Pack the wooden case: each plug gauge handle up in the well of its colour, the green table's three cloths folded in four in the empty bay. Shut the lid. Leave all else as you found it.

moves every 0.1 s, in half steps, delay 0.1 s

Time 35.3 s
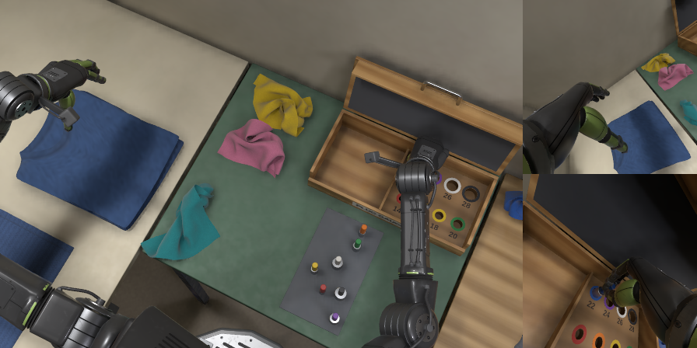C569 R570861389509600504544492590000t513542623i522548623m504561626r490543555l478542550e551821289 L393786395501600500456500410096t515512623i521394624m504394625r487393622l472396602e337767320

R501504497
R499504496t504524489m501483492
R499504496
R501502497t507524488m501483491
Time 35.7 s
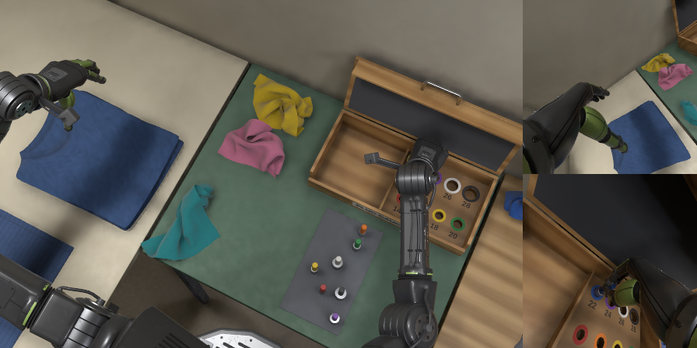C569 R570863389509600504544492590000t514543623i522548623m504561626r490543555l478542550e551822289 L393786395501600500456500410096t515512623i521394624m504394625r487393622l472396602e337767320

R501502497
R501504497
R501504497
R501504497
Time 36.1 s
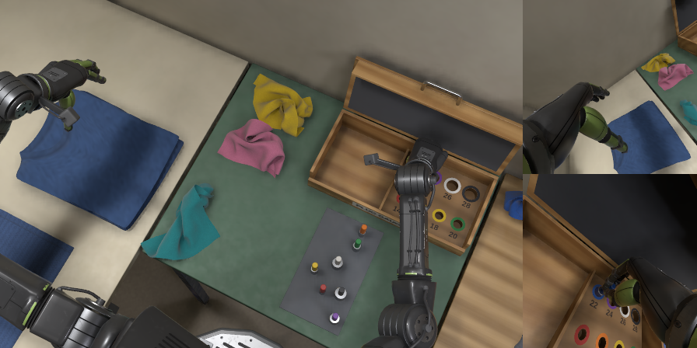C569 R570864389509600504544492590000t514543623i522548623m503561626r490543555l478542550e551822289 L393786395501600500456500410096t515512623i521394624m504394625r487393622l472396602e337767320

R501502497
R501502497
R501506497
R502508496
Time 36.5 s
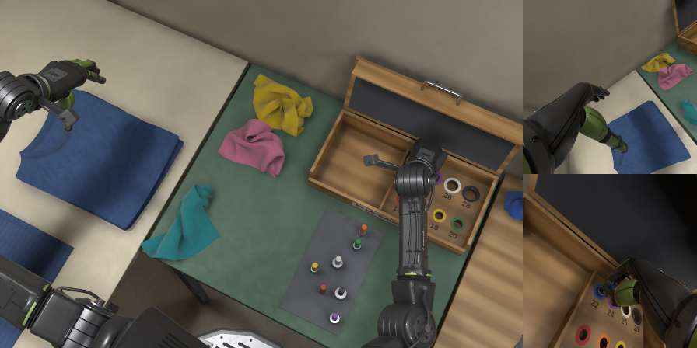C569 R570865389509600504544492590000t514543623i522549623m503561626r490543555l478542550e550823289 L393786394501600500456500410096t515512623i521394624m504394625r487393622l472396602e337767320

R502508496
R502498499
Rt508523489
hold
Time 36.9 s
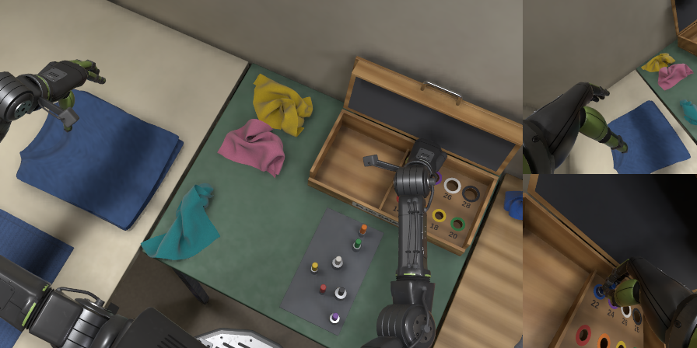C569 R570865389509600504544492590000t514543623i522549623m503561626r490543555l478542550e550823289 L393786394501600500456500410096t515512623i521394624m504394625r487393622l472396602e337767320

hold
R502500496
hold
R502500496t505515494i499494498m501489496
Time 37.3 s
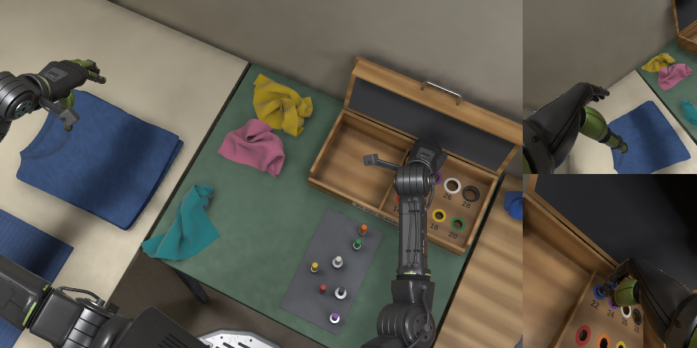C569 R570865389509600504544492590000t514543623i522549623m503561626r490543555l478542550e550823289 L393786395501600500456500410096t515512623i521394624m504394625r487393622l472396602e337767320

Rt501504499i500499500m501497499
Rt500498500i500501500m500501500
Rt500497500i500504500m500503500
Rt501492500i501509500m500506499r500500501l500500501
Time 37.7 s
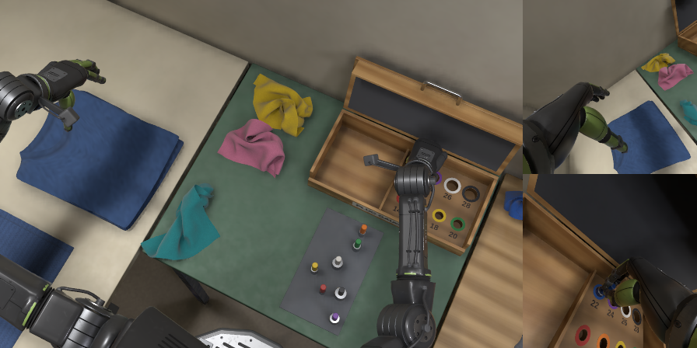C569 R570865389509600504544492590000t513541624i522549623m503562626r490543555l478542550e550823289 L393786395501600500456500410096t515512623i521394624m504394625r487393622l472396602e337767320

Rt502488501i502515502m501511499r500499504l500498504
Rt502488501i501518502m501512499r500497505l501497504
Ri501519503m504512500r500498506l501499503
Ri500514501m504512500l501500502
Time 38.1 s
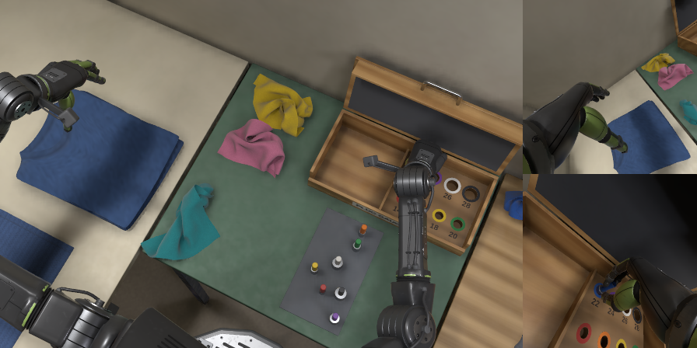C569 R570865388509600504544492589018t515530624i523560624m503566624r490541559l478540554e551823288 L393786394501600500456500410096t515512623i521394624m504394625r487393622l472396602e337767320

Ri501502501m504513501l500500502
Rt500499500i500497500m504515502r500500502
Ri500495500m503516503r500500502l500500502
Rm503516503r500500502
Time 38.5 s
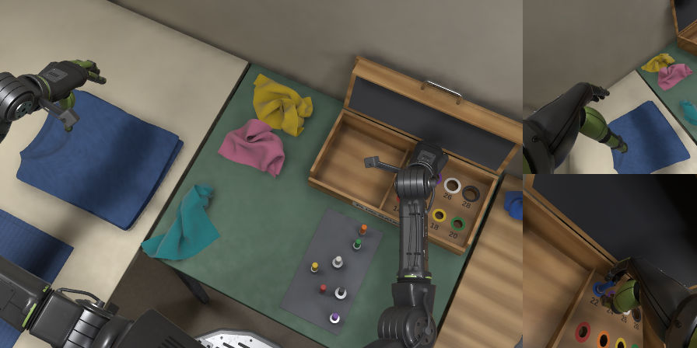C569 R571865388509599504545492589027t515527624i524570626m506567623r490540563l478540556e551823288 L393786394501600500456500410096t515512623i521394624m504394625r487393622l472396602e337767320

Rr500500502l500500502
Rm502515502r500500502
Rm502514502
Rm501514502l501500501
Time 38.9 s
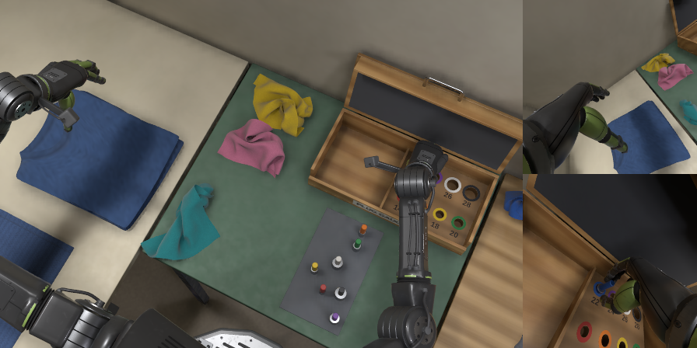C569 R571865388509599504545492589028t515527624i523568625m507571624r490540565l478540558e551823288 L393786394501600500456500410096t515512623i521394624m504394625r487393622l472396602e337767320

Rm501513502
Rm501512502
hold
Rm501511502
R498492504t500497500i500502500m501513501
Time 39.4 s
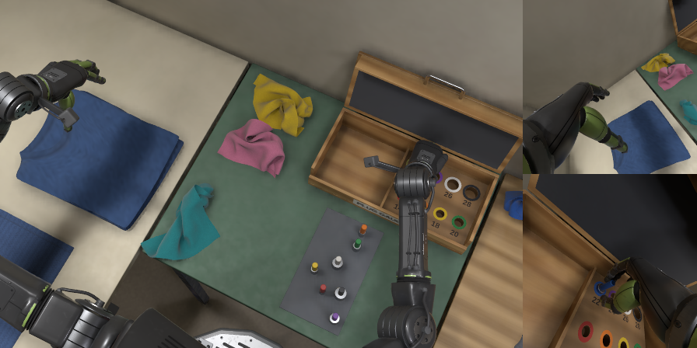C569 R570865388509599504545492589029t515526624i523568625m507574626r490540566l479539559e551823288 L393786394501600500456500410096t515512623i521394624m504394625r487393622l472396602e337767320

R498480504
R496464505m500512500
R498446504500496500500
R494438495498492501500
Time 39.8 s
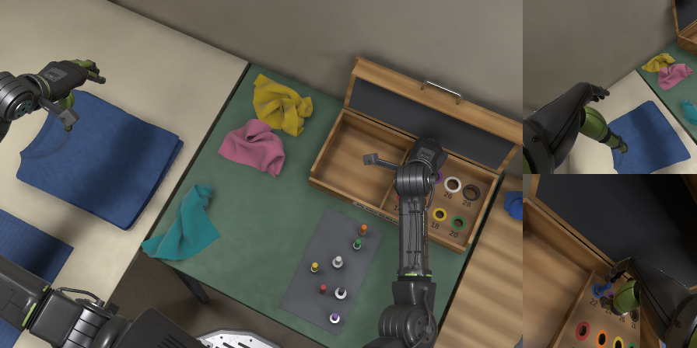C569 R570861389509599505544492589037t515524624i524570625m507581626r490540566l479539559e551822289 L393786395501600500456500410096t515512623i521394624m504394625r487393622l472396602e337767320

R481446465498488504500m500492499
R469458441498484504500m500485499
R462476427498480504500
R460486423496478505500
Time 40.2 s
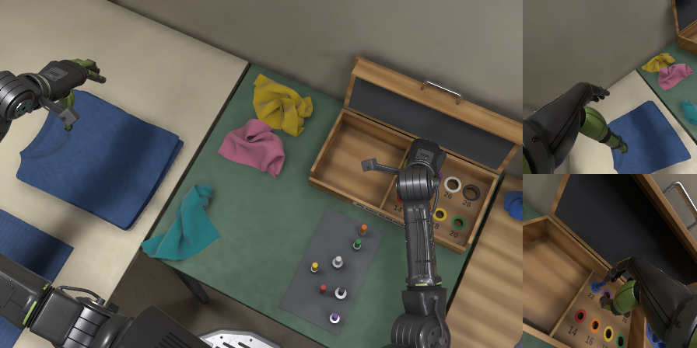C569 R565851381507600504535494594034t515524624i524570625m507575626r490540566l479539559e556821284 L393786395501600500456500410096t515512623i521394624m504394625r487393622l472396602e337767320

R460492423496478505500m499497500e534512443
R458492425495478503500e532506444
R457492423496478505500
R457494423495478506500
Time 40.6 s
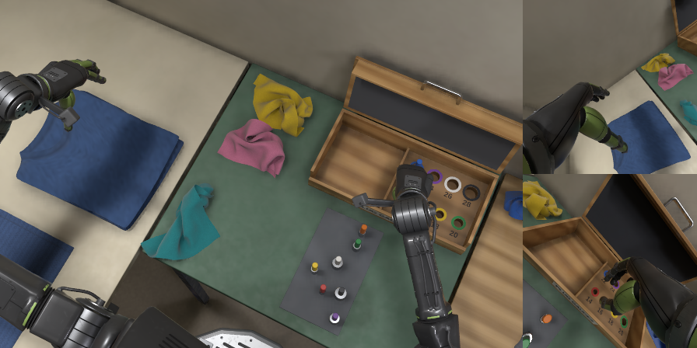C569 R555849365504600503519496598031t515524624i524570625m506570625r490540566l479539559e564824270 L393786395501600500456500410096t515512623i521394624m504394625r487393622l472396602e337767320

R457492423496478505500
R459492422496476505500
R460496423496474505500
R460500423497474502500
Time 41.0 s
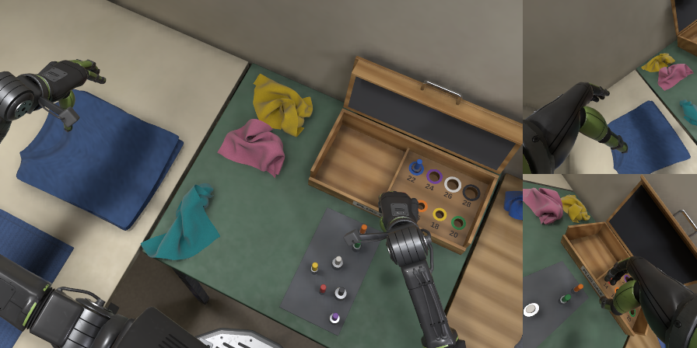C569 R546847349501600501502499600031t515524624i524570625m506570625r490540566l479539559e569826258 L393786394501600500456500410096t515512623i521394624m504394625r487393622l472396602e337767320

R457504423498472501500
R457506423499468503500
R460508423499466503500
R460510423498468501500
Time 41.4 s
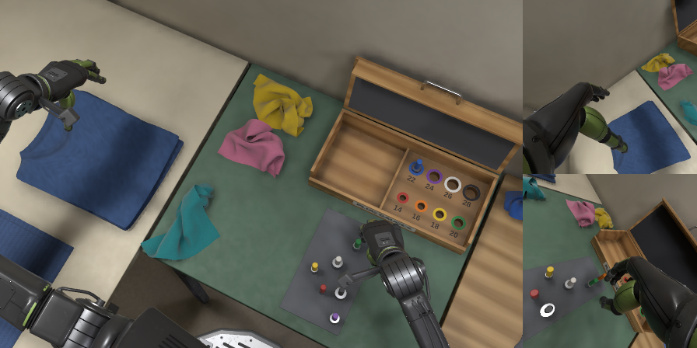C569 R537849332500600501480500598031t515524624i524570625m506570625r490540566l479539559e572825245 L393786394501600500456500410096t515512623i521394624m504394625r487393622l472396602e337767320

R460510423498468501500
R459508422498466501500
R460508423498468501500
R461508425498470501500
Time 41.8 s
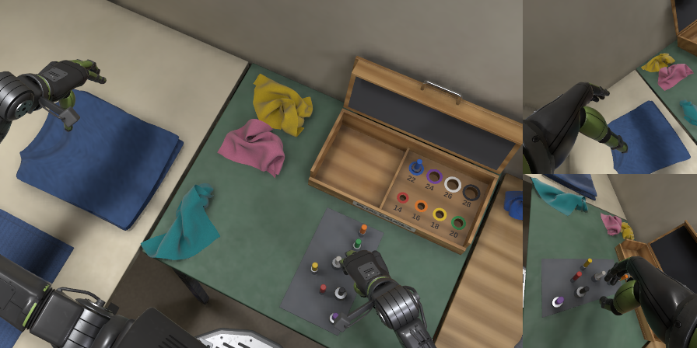C569 R528851316500600500457500590031t515524624i524570625m506570625r490540566l479539559e574823232 L393786395501600500456500410096t515512623i521394624m504394625r487393622l472396602e337767320

R464508433498472501500
R469506444499476503500
R478504457501482502500
R485502471500488500500
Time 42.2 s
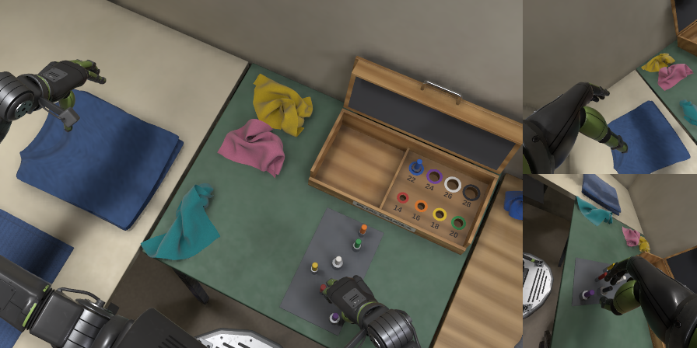C569 R520852303500600500440500580031t515524624i524570625m506570625r490540566l479539559e575818222 L393786394501600500456500410096t515512623i521394624m504394625r487393622l472396602e337767320

hold
R499500496498498501500
hold
R502498499
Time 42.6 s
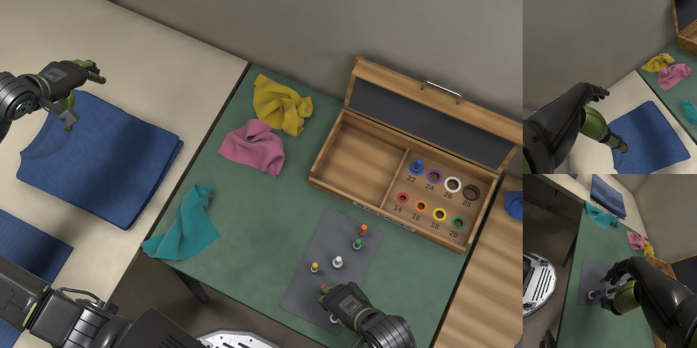C569 R519853300500600500437500578031t515524624i524570625m506570625r490540566l479539559e575816220 L393786394501600500456500410096t515512623i521394624m504394625r487393622l472396602e337767320

hold
R502504499
R501510497
R501510497
R502510496
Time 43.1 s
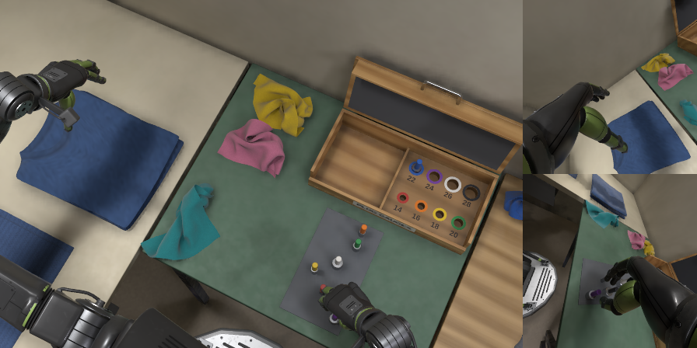C569 R519853300500600499437500578031t515524624i524570625m506570625r490540566l479539559e574817219 L393786394501600500456500410096t515512623i521394624m504394625r487393622l472396602e337767320

R502510496
R502510496502502499500
R501510497
R501510497
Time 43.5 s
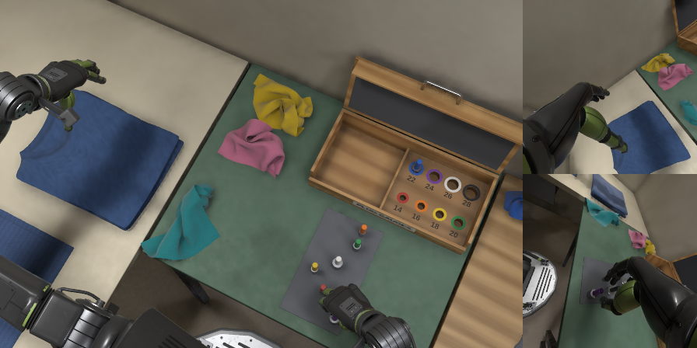C569 R520856300500600500437500578031t515524624i524570625m506570625r490540566l479539559e574817218 L393786394501600500456500410096t515512623i521394624m504394625r487393622l472396602e337767320

R501510497
R502510499
R502510499
R501510497
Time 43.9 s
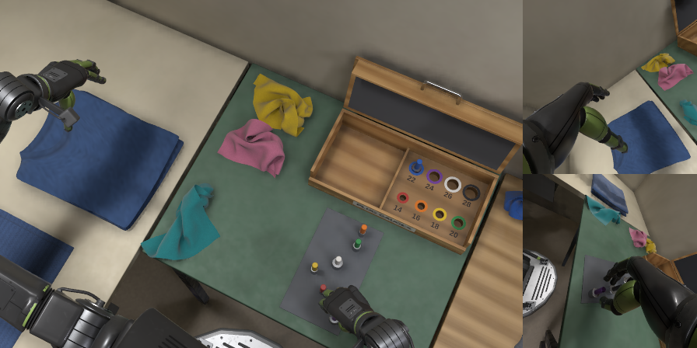C569 R520859300500600500438500578031t515524624i524570625m506570625r490540566l479539559e574817217 L393786394501600500456500410096t515512623i521394624m504394625r487393622l472396602e337767320

R501510497
R501510497
R501510497
R502510499
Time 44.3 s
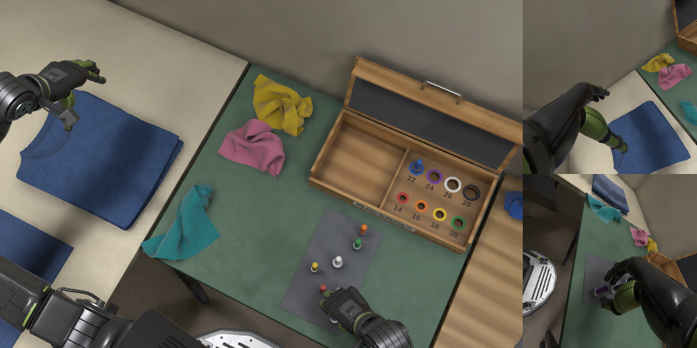C569 R520861300500600500438500578031t515524624i524570625m506570625r490540566l479539559e574818217 L393786394501600500456500410096t515512623i521394624m504394625r487393622l472396602e337767320

R502510499
R499510498
R499510498
R502510499
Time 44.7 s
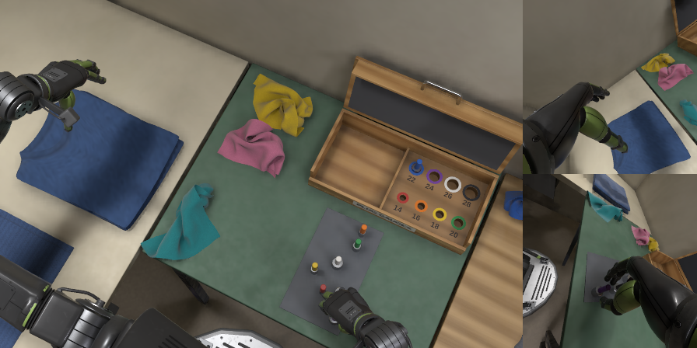C569 R520864300500600500438500578031t515524624i524570625m506570625r490540566l479539559e573818217 L393786394501600500456500410096t515512623i521394624m504394625r487393622l472396602e337767320

R502508499
hold
hold
Rt500502500i500498500m500497500
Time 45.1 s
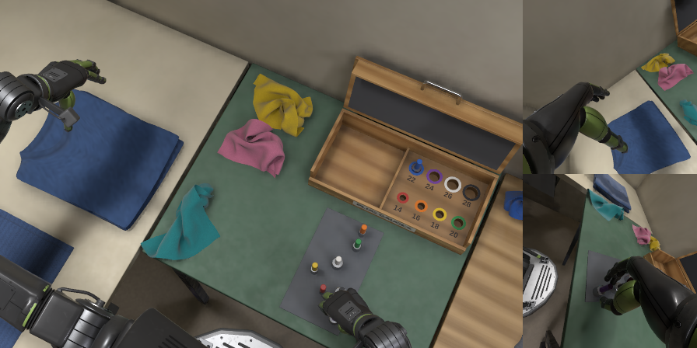C569 R520866300500600500438500578031t515524624i524570625m506570625r490540566l479539559e573819216 L393786394501600500456500410096t515512623i521394624m504394625r487393622l472396602e337767320

Rt500511500i500488500m500488500
Rt500511500m500488500
Rt500511500i500492500m500494500
Rt500504500i500495500m500496500
Rt500503500
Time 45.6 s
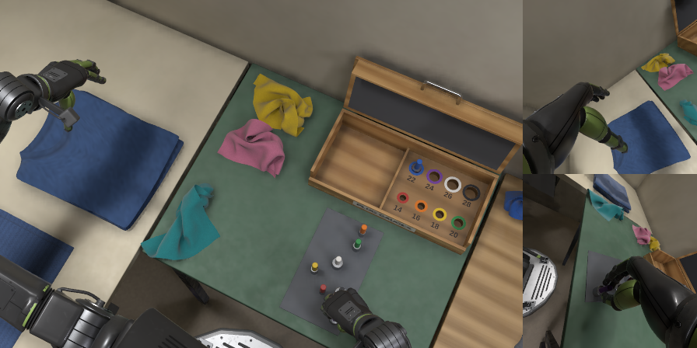C569 R520866300500600500438500578010t515534624i524559625m506559626r490540566l479539559e573819216 L393786394501600500456500410096t515512623i521394624m504394625r487393622l472396602e337767320

Rt500504498i499496499m500496498r500500499
Rt501513495i499494497m500493496r500500497l500500498
Rt502515494i498493497m500493496
Ri499493497m500493497r500500497l501500497
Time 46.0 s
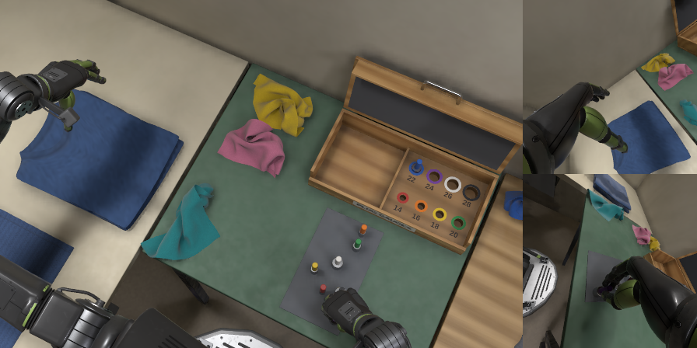C569 R520866300500600500438500578006t515536624i523556625m506557625r490540565l479540559e573819216 L393786394501600500456500410096t515512623i521394624m504394625r487393622l472396602e337767320

Rt501515495i498492497m500492497r500500497
Ri498491497m499491497r500500497l501500498
Rm499491496r500500497l500500498
Rt501514495i499492497m499492496r500500497l500500498
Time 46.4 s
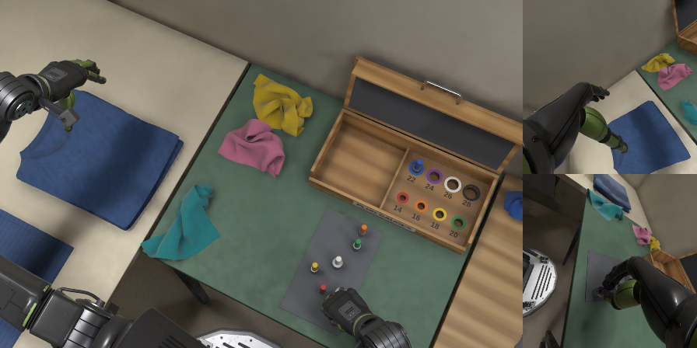C569 R520866300500600500438500578004t516538623i523556625m506557625r490540562l479540556e573819216 L393786394501600500456500410096t515512623i521394624m504394625r487393622l472396602e337767320

Rt501512496i499493498m500494497l500500498
Rt500510497i499494498m500495498r500501497l500501498
Rt500509497i499495498l500501498
Rt500508497i499496498m500496498
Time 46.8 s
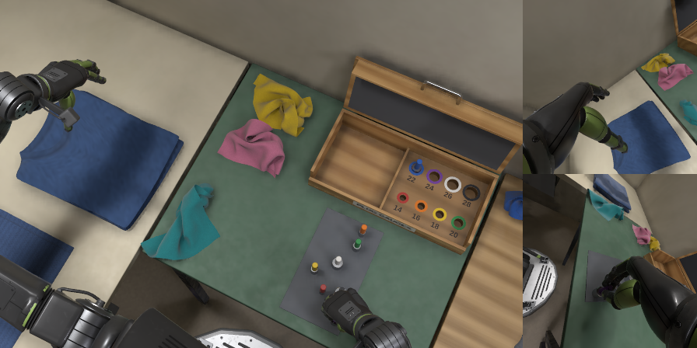C569 R520866300500600500438500578004t515537624i524556625m506556625r491540559l479540553e573819216 L393786394501600500456500410096t515512623i521394624m504394625r487393622l472396602e337767320

Rt500507497m500497498r499501499l500501499
Rt500506498l500501499
Rt500508498m500496498r499501499
Rt501512496i498494498m500494497r500502499
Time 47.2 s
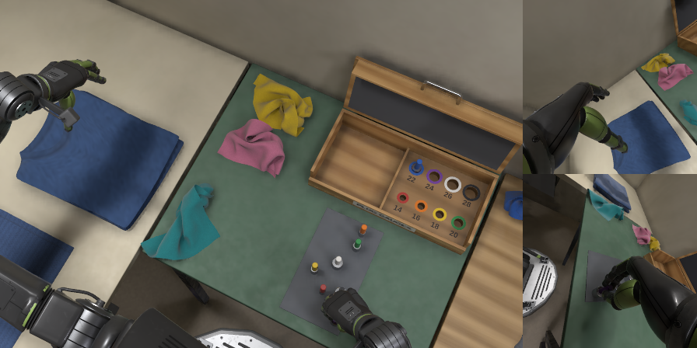C569 R520866300500600500438500578005t515537623i524556625m506556625r490541557l478541551e573819216 L393786394501600500456500410096t515512623i521394624m504394625r487393622l472396602e337767320

R502490499t501514495i498493498m500493497
R502478499
R500462500t500512496
R500448500t500511497m500494498
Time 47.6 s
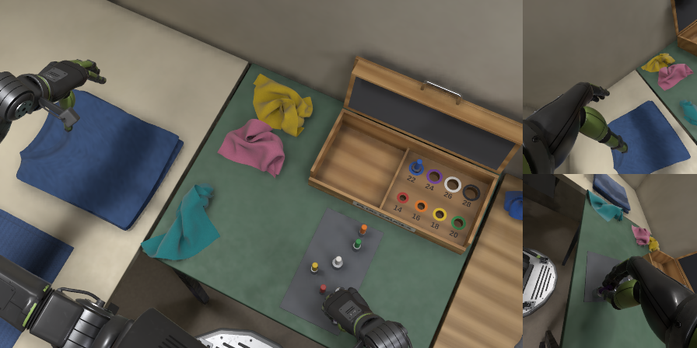C569 R520864300500600500438500578004t515538623i523556625m506556625r490543556l478542551e573818216 L393786394501600500456500410096t515512623i521394624m504394625r487393622l472396602e337767320

R500436500t500510497i499494498
R503426501t500509497i499495498m500495498
R511428512500506500500t500507497i499496498m500496498
R521438527500512500500t500505498m500497498
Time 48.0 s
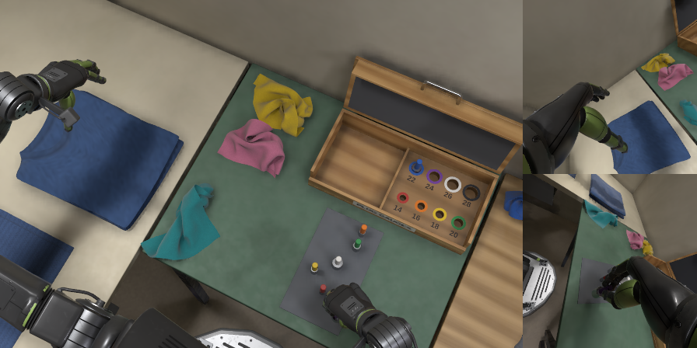C569 R520851300500600500438500578004t515537624i524556625m506556625r490543556l478542551e575815219 L393786394501600500456500410096t515512623i521394624m504394625r487393622l472396602e337767320

R531460542498518501500i499497499
R540484555498522501500t500507498i499496499
R546496560500526500500t501511497i499494499m500495498
R546498560502526499500t501512496i499494498m500494498
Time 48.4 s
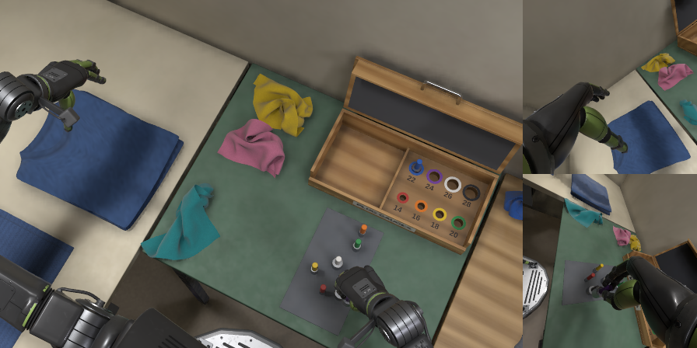C569 R526842309500600499448500586005t515537624i523556625m506556625r490543556l478542551e576817227 L393786394501600500456500410096t515512623i521394624m504394625r487393622l472396602e337767320

R546498560502526499500t500511497e499508537
R546498560502526499500t500508497i499495498m500495498
R546498560502528499500t500507498i499496498m500496498
R545500559500528500500t500506498i499497499
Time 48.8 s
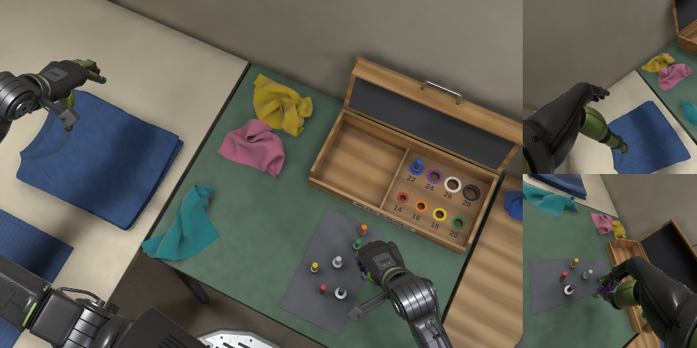C569 R537842323500600500466500594004t515537624i524556625m506556625r490543556l478542551e575819236 L393786394501600500456500410096t515512623i521394624m504394625r487393622l472396602e337767320

R545498559500526500500t500505499m500497499
R546498560502526499500
R546498560502528499500
R546498560502526499500t500504498i499497499r500500501l500500501
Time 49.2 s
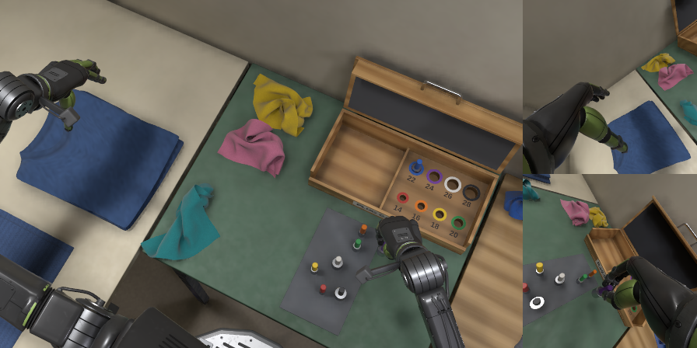C569 R547842337499600499486501599005t515536624i524556625m506556626r490543556l478542551e574821246 L393786395501600500456500410096t515512623i521394624m504394625r487393622l472396602e337767320

R546496560502526499500t500503499i500498499m500498499
R547496558502528499500r500499502l501499502
R547498558502528499500t500504499r500499502
R546498560502526499500t500507498i499497499m500497498
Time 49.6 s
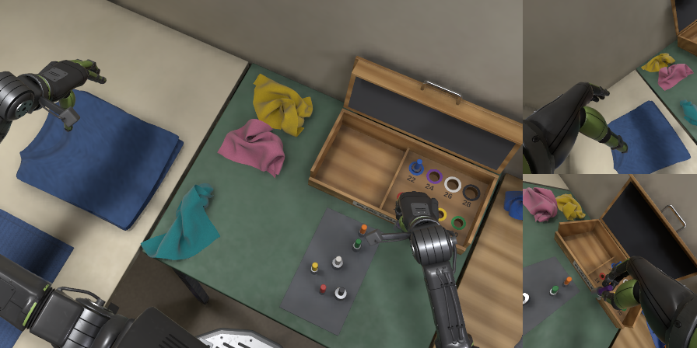C569 R557842350499600499507501600006t515536624i524556625m506556626r490543557l478541552e571821257 L393786395501600500456500410096t515512623i521394624m504394625r487393622l472396602e337767320

R546498560502526499500r500500499
R546498560502526499500l500501499
R545504559502524499500t500507498i499496499m500496498
R544514557502520499500r499501498l500501499
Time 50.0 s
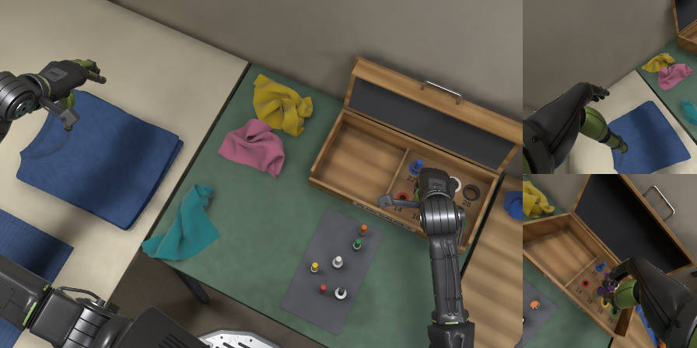C569 R566843362499600499524501597005t515537624i524556625m506556625r490542558l479541553e567820269 L393786395501600500456500410096t515512623i521394624m504394625r487393622l472396602e337767320

R542528554501518497500l500500499
R538536552501514497500
R533538545503512498500
R532534539503510498500
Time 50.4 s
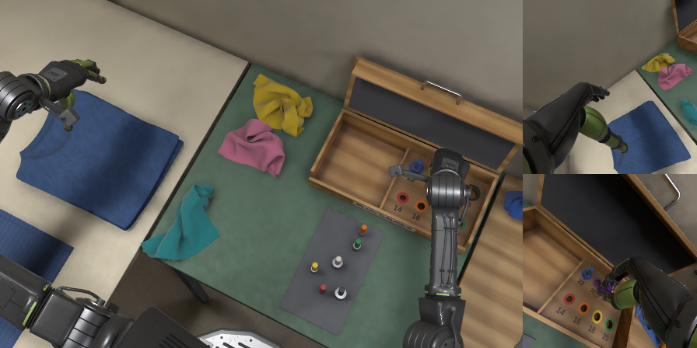C569 R576849376499600499539502592005t515537624i524556625m506556625r490543556l478542551e560817281 L393786395501600500456500410096t515512623i521394624m504394625r487393622l472396602e336767320

R525526529502506499500t500506498i499497499m500497499
R517516522502504499500
R510508510502504499500
R504500502r500500501
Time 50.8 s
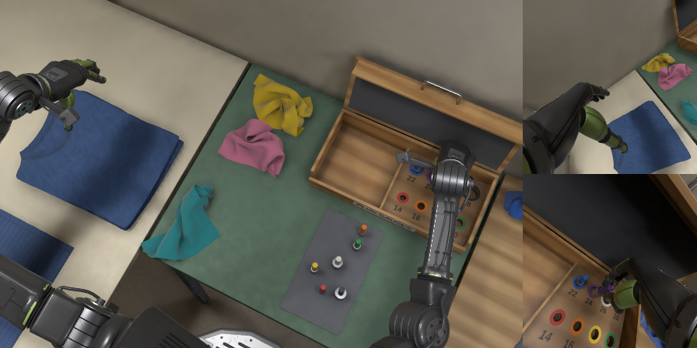C569 R581855384499600499544501590005t515537624i524556625m506557625r489543556l478541551e554815288 L393786395501600500456500410096t515512623i521394624m504394625r487393622l472396602e336767320

hold
hold
hold
R501500497
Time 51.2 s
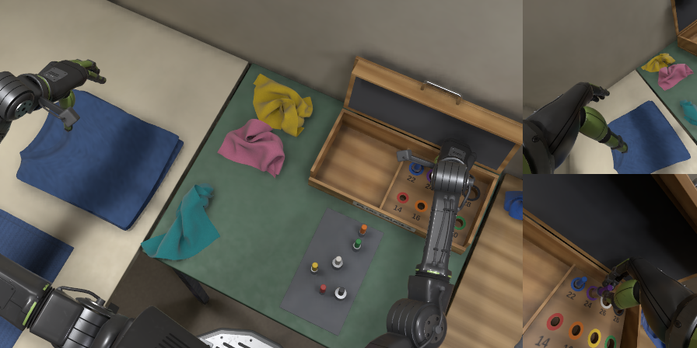C569 R582856385500600499545501589005t515537624i524556625m506557625r490543557l478541551e554815289 L393786394501600500456500410096t515512623i521394624m504394625r487393622l472396602e336767320

hold
R499500498501500502500
R500502500
R500504500501500502500
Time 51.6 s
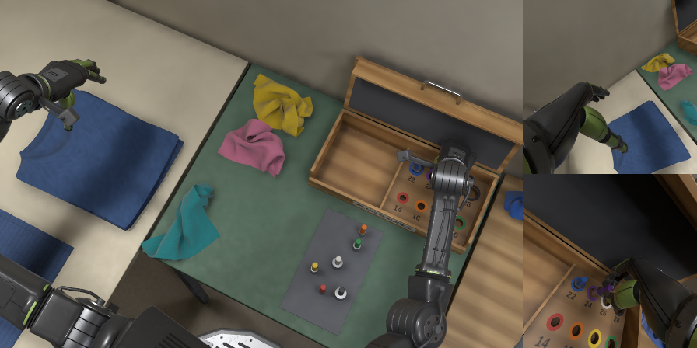C569 R582856385499600500545500589005t515537624i524556625m506557625r490543557l478541551e554815289 L393786395501600500456500410096t515512623i521394624m504394625r487393622l472396602e336767320

R502504499501500502500t501505499l500500501
R502504499501500502500
R502506499501500502500
R501506497l501500500
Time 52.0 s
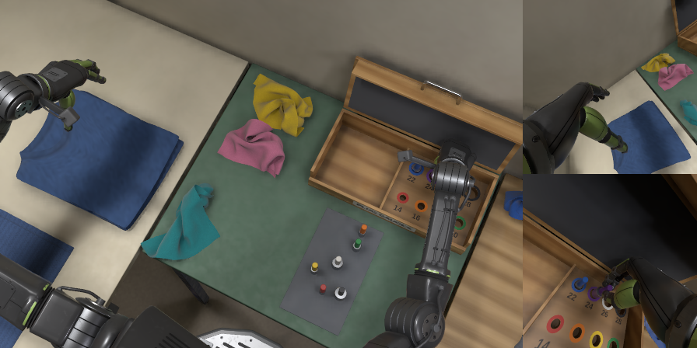C569 R582858385498600500545501589005t515536624i524556625m506556625r490543557l478541552e553815290 L393786395501600500456500410096t515512623i521394624m504394625r487393622l472396602e336767320

R501506497t500504499i499498499
R501504497t500503499m500498499r500499501l501499501
R501506497
R501506497r500499502
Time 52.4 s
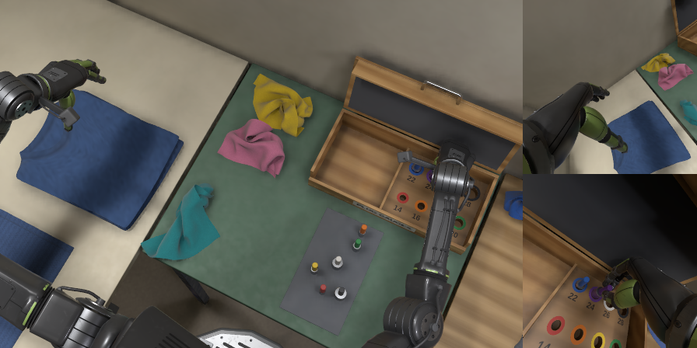C569 R582860386498600501545501589005t515536624i523556625m506556625r490542557l478541552e552816290 L393786395501600500456500410096t515512623i521394624m504394625r487393622l472396602e336767320

R501506497t500505498l500500501
R501506497t501506498i500497499m500497499
R501506497r500501499l500501500
R499506496t501508498i499495499m500496498r500501498l500501499
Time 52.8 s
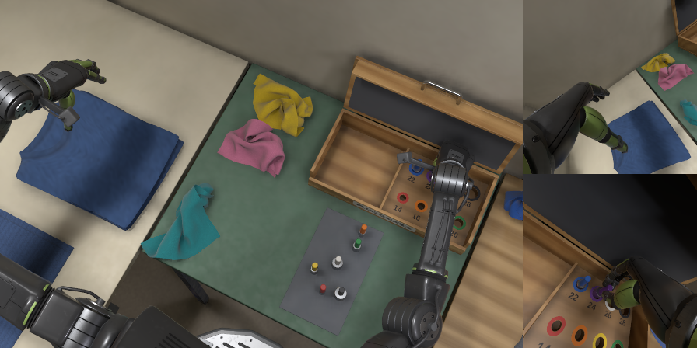C569 R582862386498600500545501589005t515536624i524557625m506557625r490542559l478541553e552817290 L393786395501600500456500410096t515512623i521394624m504394625r487393622l472396602e336767320

R499506496l500501498
R502506496r500501498
R501506497t500506498i499496498
R501506497t500505499i499497499m500498499
